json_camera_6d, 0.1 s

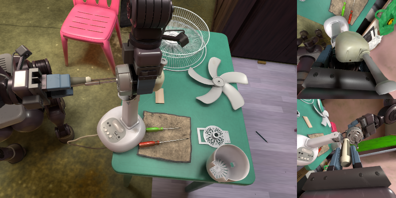R -207 -34 485, 96 -12 24, 17 -43 -89, 25. L -19 -53 489, -12 69 72, 26 72 -65, 74. Camera 1447, 10 -51 -86
{"right": {"position": [-0.207, -0.034, 0.485], "rotation": [-0.208, -0.896, 0.391, 0.168, -0.427, -0.889], "gripper": 0.025}, "left": {"position": [-0.019, -0.053, 0.489], "rotation": [0.959, -0.108, 0.261, 0.257, 0.718, -0.647], "gripper": 0.074}}

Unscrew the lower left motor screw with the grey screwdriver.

{"right": {"position": [-0.202, -0.036, 0.481], "rotation": [-0.256, -0.546, 0.798, 0.022, -0.828, -0.560], "gripper": 0.000}, "left": {"position": [-0.024, -0.054, 0.486], "rotation": [0.951, -0.102, 0.290, 0.272, 0.720, -0.638], "gripper": 0.065}}
